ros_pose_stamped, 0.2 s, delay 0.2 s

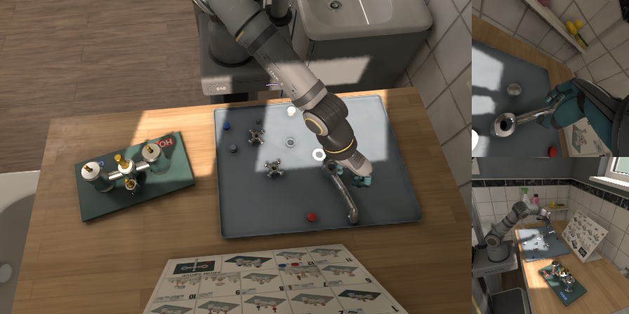R 514 243 935, 0 -1 -100, 63 78 -1, 26, tips 13 20 105, 20 59 106, 5 59 105. Base. Camera 747 -16 1600, -42 0 -91, 7 100 -3
pose: {position: {x: 0.5142, y: 0.2434, z: 0.9355}, orientation: {x: 0.335, y: 0.942, z: -0.005, w: 0.001}}
gripper: {position: 0.0263}
thumb: {thumb_x: 0.0127, thumb_y: 0.0198, thumb_z: 0.1047}
index: {index_x: 0.0199, index_y: 0.0588, index_z: 0.1057}
middle: {middle_x: 0.0054, middle_y: 0.0585, middle_z: 0.1052}
base: {forward: 0.0000, left: 0.0000, turn_left: 0.000}

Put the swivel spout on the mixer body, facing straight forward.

pose: {position: {x: 0.5148, y: 0.2433, z: 0.9272}, orientation: {x: 0.083, y: 0.997, z: 0.002, w: 0.001}}
gripper: {position: 0.0265}
thumb: {thumb_x: 0.0129, thumb_y: 0.0194, thumb_z: 0.1046}
index: {index_x: 0.0199, index_y: 0.0591, index_z: 0.1057}
middle: {middle_x: 0.0063, middle_y: 0.0580, middle_z: 0.1051}
base: {forward: 0.0001, left: 0.0000, turn_left: 0.000}
